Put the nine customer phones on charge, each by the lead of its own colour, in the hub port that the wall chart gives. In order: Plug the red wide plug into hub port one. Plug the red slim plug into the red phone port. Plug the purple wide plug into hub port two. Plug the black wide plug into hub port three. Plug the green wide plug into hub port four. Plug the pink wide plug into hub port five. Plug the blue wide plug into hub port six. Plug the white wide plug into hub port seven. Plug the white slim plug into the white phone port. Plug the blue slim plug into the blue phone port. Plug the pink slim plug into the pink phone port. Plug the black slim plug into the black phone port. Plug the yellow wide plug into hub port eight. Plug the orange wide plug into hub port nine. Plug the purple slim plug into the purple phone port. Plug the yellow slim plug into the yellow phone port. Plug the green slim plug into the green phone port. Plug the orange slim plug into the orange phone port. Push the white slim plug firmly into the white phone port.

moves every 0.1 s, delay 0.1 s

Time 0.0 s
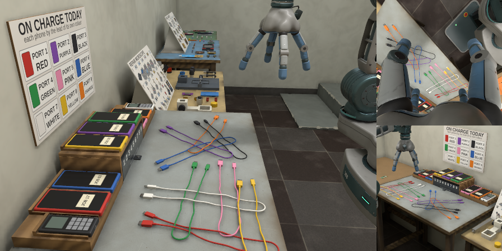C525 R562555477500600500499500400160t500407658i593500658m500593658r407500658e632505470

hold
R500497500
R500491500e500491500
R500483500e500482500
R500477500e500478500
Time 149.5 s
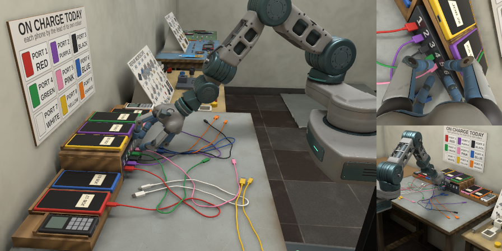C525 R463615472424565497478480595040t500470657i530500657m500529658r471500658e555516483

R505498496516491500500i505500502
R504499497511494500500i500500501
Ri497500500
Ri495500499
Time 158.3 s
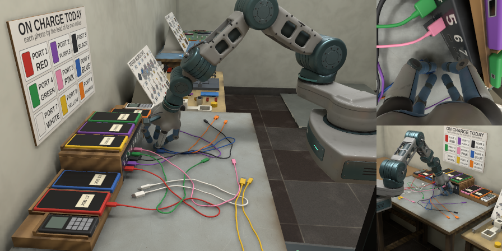C525 R471625491466590527494469595024t500478658i521500658m500522658r478500658e545517479

Rt500505500m500494500r505500500
Rt500505500i494500500m500494500r505500500
Rt500505500i494500500m500494500r505500500
R500501500t500506500i494500500m500494500r506500500
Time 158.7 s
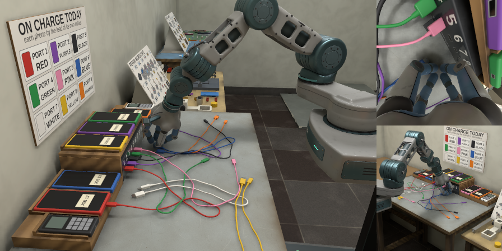C525 R471625491466590527494469595012t500484658i515500658m500515658r483500658e545517479

R500502500t500506500i494500500m500494500r506500500
Rt500501499i494500499m500493499r501500499
Rt500510494i485500491m500485491r515500492
Rt500519487i472500480m500472480r528500481
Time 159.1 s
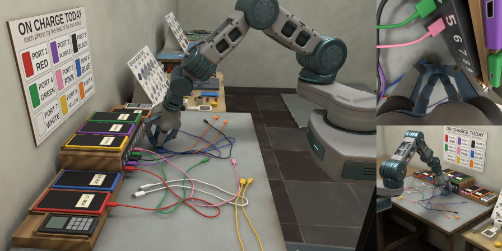C525 R471624490465590527494469595005t500487659i511500659m500511659r486500659e545517479

R500502500t500527482i463500469m500463469r538500471
Ri464500471m500465471
hold
hold
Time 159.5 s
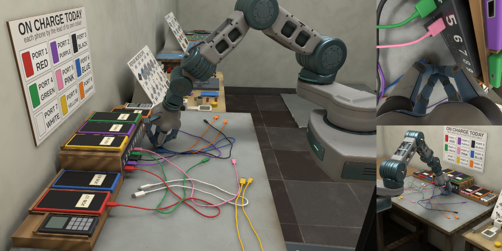C525 R471625490466590527494469595002t500487658i508500657m500508657r486500658e545517479

R502499507
R504498515
R505498519t500524484i468500475m500469475r535500474
R504498517t500519489i475500483m500476483r528500482
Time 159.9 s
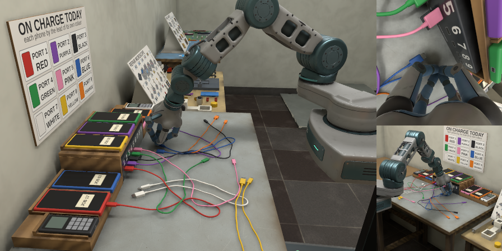C525 R472624495466590527494469595002t500487658i508500657m500508657r486500658e546517480

R503500515t500513493i483500489m500484490r520500488
R504502513t500511494m500484490r520500488
R503502508t500505496i491500493m500491493r514500491
Rt500494499i505500498m500505498r500500496
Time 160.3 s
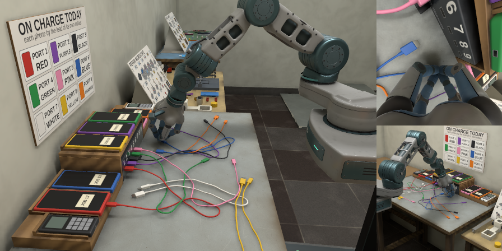C525 R474624500466590527494469595001t500489657i509500657m500509657r485500659e547516484

Rt500487501i515500500m500515500r491500499
Rt500486501i515500501m500515501r489500500
Rr489500501
Rt500496501r495500501
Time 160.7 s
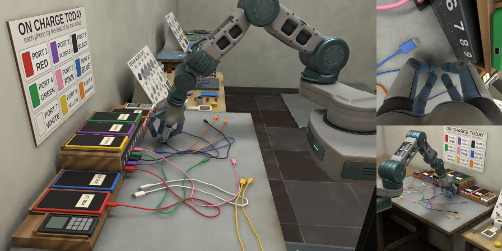C525 R474625501466590527494469595026t500476657i522500657m500522657r478500657e547516485

hold
R500499500t500501500
R500496500
R500492500
R500487500
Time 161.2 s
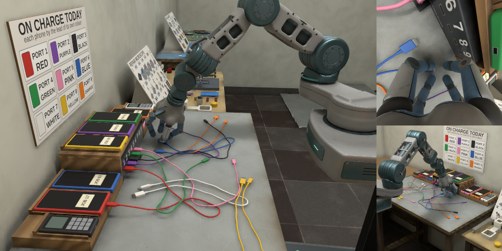C525 R474624501466590527494469595031t500475658i525500658m500525657r474500658e548515485

R500484500
R500489500
hold
hold
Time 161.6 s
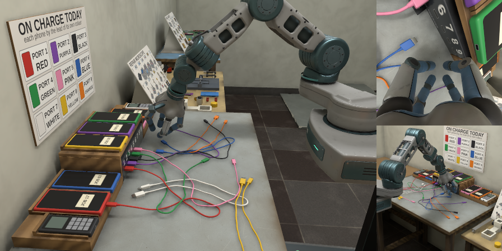C525 R474618501465590527494469595031t500475657i525500658m500525657r474500658e550512485

R510494497501499502500t500505500i495500500m500496500r505500500
R520487493502497504500t500506498i490500496m500491496r511500496
R530481489502496506500t500504500i496500500m500496500r504500500
R534480487503495508500t500507497i488500495m500488495r512500495
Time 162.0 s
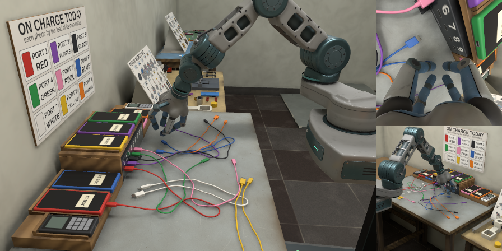C525 R478616499462588528493467594025t500478657i522500657m500522657r478500657e554509485

R532484484503493510500t500500501i502500502m500501502r498500501
R527490482503492512500t500505498i492500497m500493497r508500496e532491491
R518498482504492513500t500497502i505500503m500505503r494500503
R510504482503492513500
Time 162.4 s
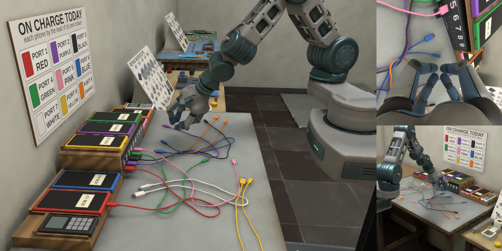C525 R491609493447580527489462592015t500482656i516500656m500516656r484500655e570501482

R498513483502492513500r494500503
R488520486502493512500
R484522490502495509500t500499500
R484518492501496506500i501500500
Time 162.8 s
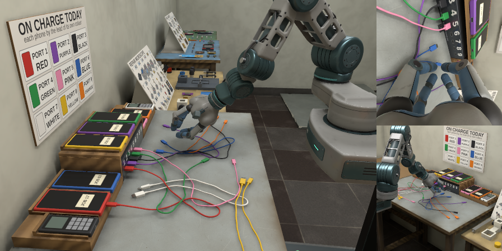C525 R491613486430568523486456589021t500480657i520500658m500520657r480500658e569507475

R490510497500498504500
hold
R500501500
hold
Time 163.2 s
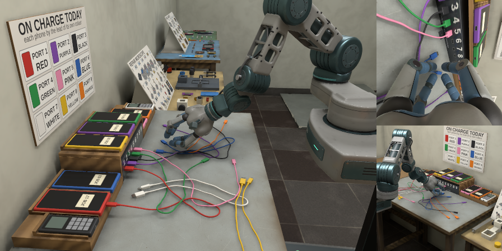C525 R486618484425563521486454588022t500479657i520500658m500520658r480500658e564513472

R498501499
R490502497
R483504494
R482505493500501499500
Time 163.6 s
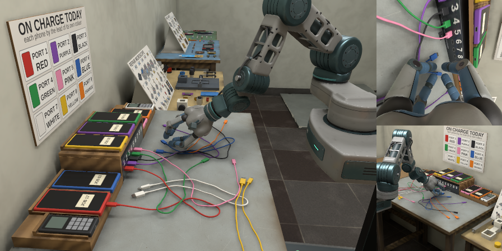C525 R485618483425563521486454588022t500479657i520500658m500520658r480500658e563514472

R486504494
R491504497
R495505498
R498506499
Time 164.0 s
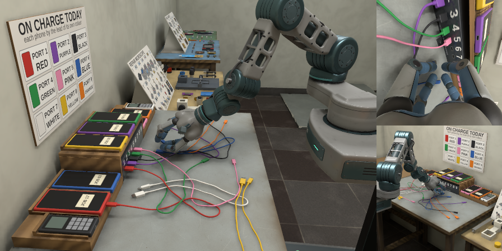C525 R478620481426563522487454588022t500479657i520500658m500520658r480500658e559517471

R499507499
R499507500
R500506500t500505500i494500500m500495500r505500500
R500504500
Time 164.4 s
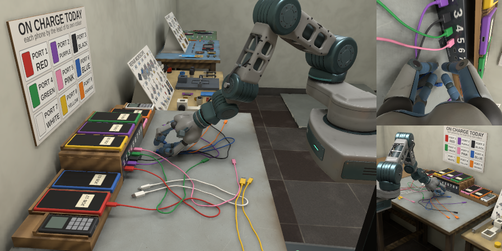C525 R477623480426563522487454588022t500479657i520500658m500520658r480500658e557520470

Rt500505500m500495500r505500500
R500502500i494500500m500494500r506500500
R499503500t500501500i494500500m500495500r507500499
Rt500500499i494500500m500494500r508500499
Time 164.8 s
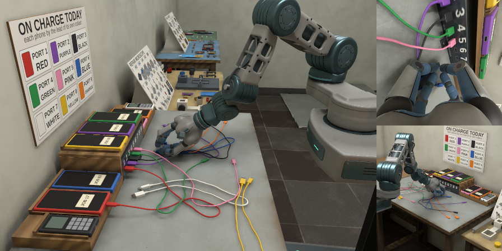C525 R478624480426563522487454588013t500482658i514500658m500515658r482500659e557520470

Ri494500499m500494499r509500498
R499503500500500500500i493500499m500494499r510500498
Ri493500499m500493499r510500498
R500501500i492500499m500492499r509500499
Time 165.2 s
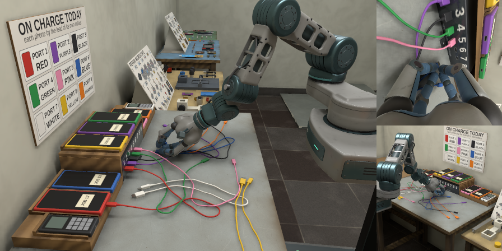C525 R478624480426563522487454588011t500481658i511500659m500511659r486500659e557520470

R500498500i491500498m500491498r509500498
R499493500r510500497
R499487500t500510495i480500488m500480488r519500488
R500483500t500519490i468500477m500467477r531500478
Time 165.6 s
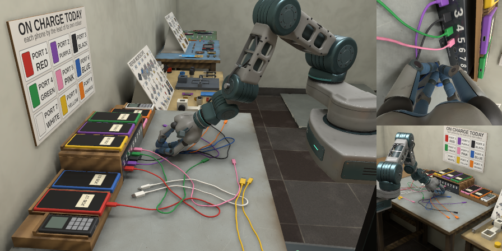C525 R477623480426563522487454588011t500481658i510500661m500511661r489500661e557519470

R500482500t500518491i470500479m500470479r529500480
R500488500t500514493i477500485m500476485r522500486
hold
hold
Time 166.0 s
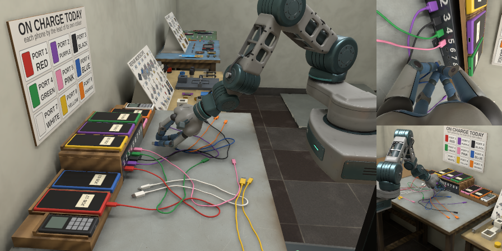C525 R477616480426563522487454588011t500480658i507500660m500510660r491500659e560514471

hold
R498487500498500499500
R496475500496500498500
R492472500492500496500t500516492i476500484m500474484r524500485
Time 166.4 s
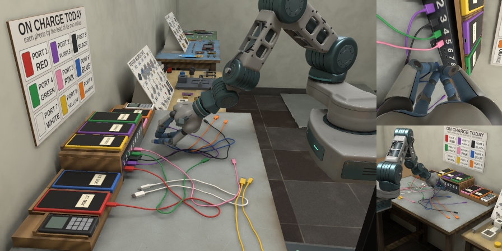C525 R477612480426564520487456589011t500480658i508500660m500510660r491500659e561512472

R489478500488500495500t500514493i477500486m500476485r522500486
R487498500487499495500t500517491i474500482m500472482r525500483
R488520500488499495500t500519490i470500479m500469479r529500480e488511516
R491530500491499496500t500522488i467500476m500465475r532500477e486518511
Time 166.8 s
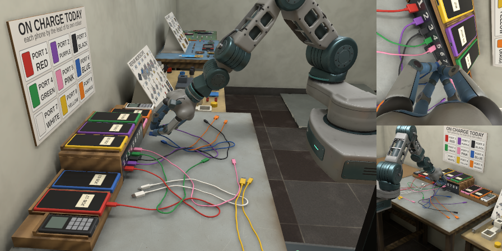C525 R473608480431571509484472595011t500480658i507500659m500510660r491500659e563505481

R495526500494499498500t500524486i464500472m500462471r535500473
R499515500t500526484i461500469m500459468r538500470
R500506500t500525485i463500470m500461469r536500471
Rt500520489i470500479m500468478r529500480
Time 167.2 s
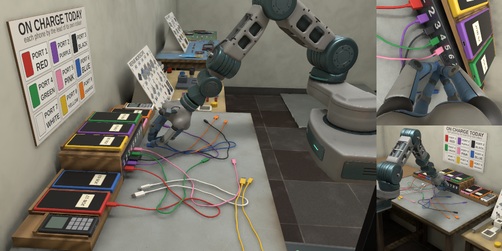C525 R471617479433574503482479596011t500480658i507500659m500510660r492500659e558512484

Rt500514493i478500486m500476485r521500487
R499500501499500499500
R494500501497502497500
R488500501496504495500
